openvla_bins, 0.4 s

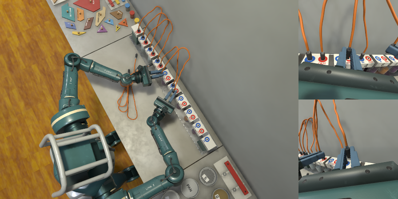R 135 -43 1278, 54 -81 24, 84 52 -14, 12. L 69 -152 1332, 95 -19 24, 26 93 -27, 12. Base. Camera 1429, 4 -29 -96

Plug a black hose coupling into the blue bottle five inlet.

144 116 165 125 134 168 0 146 113 150 133 145 115 1 128 128 128
